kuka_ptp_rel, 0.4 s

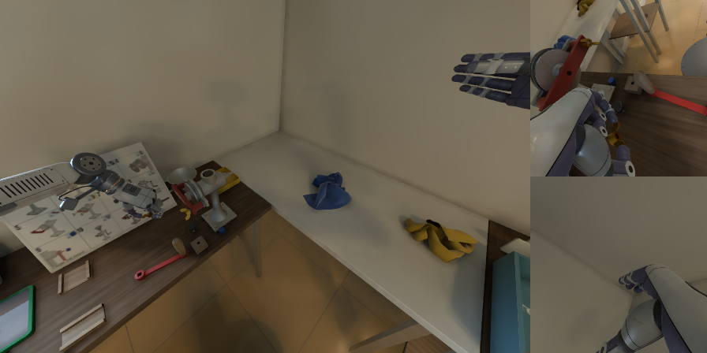R joints 33 59 27 123 -109 72 -76, 483 -368 572, 64 77 -2, 77 -64 -4, 96, tips 15 -12 123, 21 106 124, 4 106 125, -13 107 122, -28 104 102. L joints 95 67 -109 82 128 -70 -86, 513 380 128, 1 6 -100, -1 100 6, 21, tips 17 -21 107, 17 -71 108, 6 -44 65, -10 -41 58, -22 -41 52. Torso joints 749. Head -2 40. Camera 135 -2 620, 76 -2 -64, -3 -100 0

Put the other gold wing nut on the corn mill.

L: PTP_REL {A1 -1.08, A2 -6.27, A3 3.14, A4 -8.21, A5 3.00, A6 -12.47, A7 -12.99}
L: GRIP(6.6)
